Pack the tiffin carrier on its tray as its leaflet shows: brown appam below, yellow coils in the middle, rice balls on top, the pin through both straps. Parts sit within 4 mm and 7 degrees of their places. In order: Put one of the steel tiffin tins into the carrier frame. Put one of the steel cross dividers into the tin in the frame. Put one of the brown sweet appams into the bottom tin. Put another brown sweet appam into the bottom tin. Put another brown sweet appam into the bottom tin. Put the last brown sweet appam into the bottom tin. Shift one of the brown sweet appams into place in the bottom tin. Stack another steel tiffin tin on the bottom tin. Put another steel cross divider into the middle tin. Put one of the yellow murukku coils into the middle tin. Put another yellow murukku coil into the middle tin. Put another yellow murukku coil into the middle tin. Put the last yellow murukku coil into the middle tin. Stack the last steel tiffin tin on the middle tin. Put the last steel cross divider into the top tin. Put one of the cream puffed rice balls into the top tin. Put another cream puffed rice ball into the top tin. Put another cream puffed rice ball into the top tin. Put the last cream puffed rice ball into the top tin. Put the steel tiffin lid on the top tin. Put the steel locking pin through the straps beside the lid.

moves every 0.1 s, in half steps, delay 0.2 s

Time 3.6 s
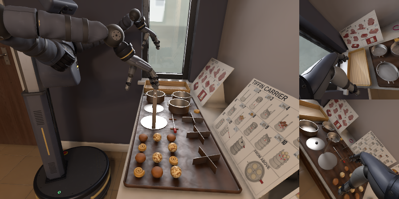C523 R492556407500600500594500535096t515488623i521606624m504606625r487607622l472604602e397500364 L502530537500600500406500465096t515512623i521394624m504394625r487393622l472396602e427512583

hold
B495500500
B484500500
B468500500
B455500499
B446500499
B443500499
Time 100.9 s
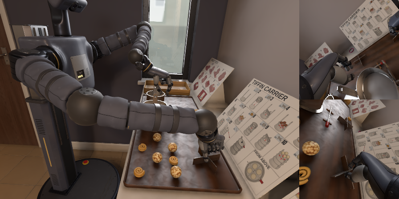C523 R555608363515599491552500586000t515536625i516558626m506544574r490540566l479539560e461548339 L524573444520598503402520508015t515468625i524438626m506438625r490460566l479461560e490503521

Rt502517494m500500497r500500497l501500497 L563498584500534512500e456518602
Rm500500497r500500497 L554498590500532512500e454520592
Rm500500497r500500497l501501497 L546498593500532512500e454522580
Rm500500497r500500497 L540500594502532512500
Rm500500497r500500497l500500498 L533518589502530512500
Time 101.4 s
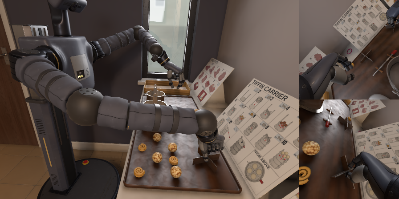C523 R555608363515599491552500586000t515538624i516557625m506544570r490540562l479539556e461548339 L540572466508600500407507537015t515468625i524438626m506438625r490460566l479461560e479508547

Rm500500497r500500497l500500498 L529534576502526510500
L518544550501516506500
Rm500500497r499501498l500501498 L508542523500508502500
R500500498 L501526506
hold
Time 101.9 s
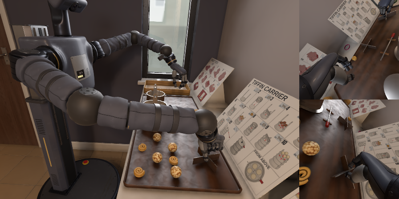C523 R555609363515599491552500586000t515538624i516557625m507544565r490540558l479540552e461548339 L546581483500600499416500554015t515468625i524438626m506438625r490460566l479461560e474516556

Rm500501498r500501499l500501499
hold
R500498500
R500484500r500502499
R500464500
R498436502
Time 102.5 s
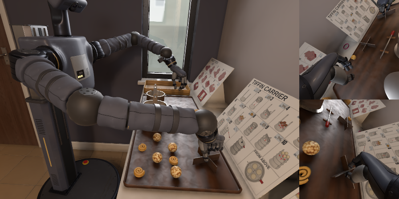C523 R555608363515599491552500586000t515538624i516557625m507545563r490542556l478542551e461547339 L546582483500600500416500554015t515468625i524438626m506438625r490460566l479461560e474516556

R497414505
R494398509500502500500
R490392514e493442485
R484392523500502500500 Le500492498
R477396531500504500500
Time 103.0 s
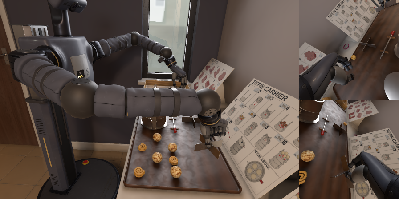C523 R554588365515598491553500585000t515538624i516557625m507545563r490543556l478542551e459536335 L546582483500600500416500554015t515468625i524438626m506438625r490460566l479461560e474516556

R470404544500506500500
R462412556500506502500
R454426568500508502500
R448440577500510500500
R443456584500510500500e485458495 L500500500
